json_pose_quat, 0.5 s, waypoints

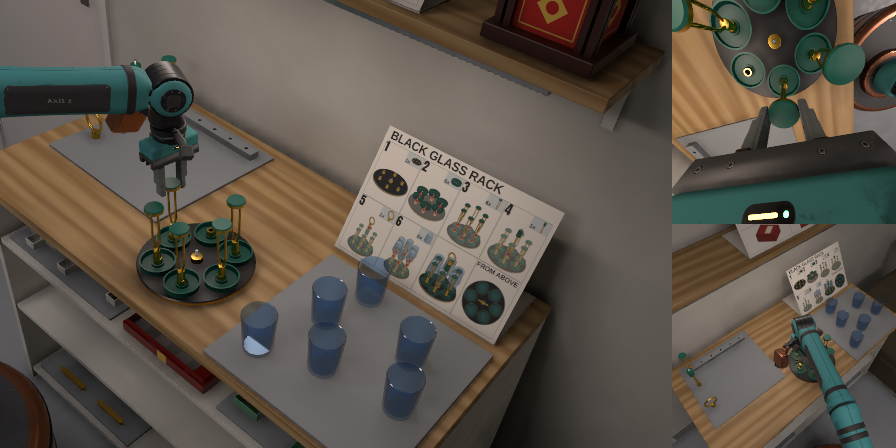R 514 -356 165, 0 0 -100, -95 31 0, 39. Base. Camera -449 -1083 1064, 73 27 -63, 43 -90 11
{"arm": {"position": [0.514, -0.356, 0.165], "rotation": [0.000, 0.586, -0.810, -0.001], "gripper": 0.039}, "base": [0.000, 0.000, 0.000]}

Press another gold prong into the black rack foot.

{"arm": {"position": [0.514, -0.355, 0.150], "gripper": 0.029}}
